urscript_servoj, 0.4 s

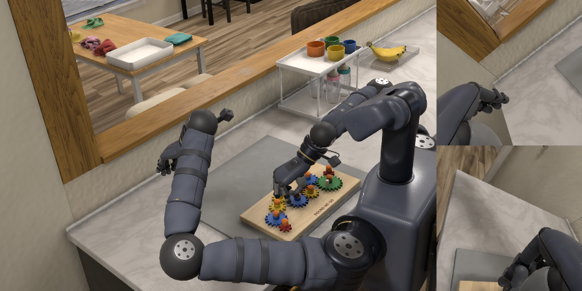R joints 98 54 -90 141 -107 55 -141, 371 -63 144, 5 7 -100, 56 82 8, 0, tips 21 44 80, 18 45 124, 6 43 75, -10 40 67, -22 39 60. L joints 104 42 -68 103 77 -96 51, 541 159 320, 0 0 -100, -99 13 0, 96, tips 15 12 123, 21 -106 124, 4 -106 125, -13 -107 122, -28 -104 102. Torso joints 717. Base. Camera -274 998 1109, 55 -66 -52, -80 -59 -10
servoj([1.7094, 0.9402, -1.5773, 2.4567, -1.8680, 0.9671, -2.4640]) # right
rq_move(255) # right
set_thumb([0.021, 0.044, 0.080]) # right
set_index([0.018, 0.045, 0.124]) # right
set_middle([0.006, 0.043, 0.075]) # right
set_ring([-0.010, 0.040, 0.067]) # right
set_little([-0.022, 0.039, 0.060]) # right
servoj([1.8147, 0.7388, -1.1868, 1.8036, 1.3519, -1.6671, 0.8856]) # left
rq_move(0) # left
set_thumb([0.015, 0.012, 0.123]) # left
set_index([0.021, -0.106, 0.124]) # left
set_middle([0.004, -0.106, 0.125]) # left
set_ring([-0.013, -0.107, 0.122]) # left
set_little([-0.028, -0.104, 0.102]) # left
set_torso([0.717])
set_base([0.000, 0.000, 0.0000])

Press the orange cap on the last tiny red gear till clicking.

servoj([1.8031, 0.8345, -1.5212, 2.4361, -1.7182, 1.0827, -2.4059]) # right
set_thumb([0.021, 0.045, 0.080]) # right
set_index([0.018, 0.046, 0.123]) # right
servoj([1.8142, 0.7380, -1.1874, 1.8041, 1.3513, -1.6667, 0.8868]) # left
set_base([0.000, 0.000, 0.0003])
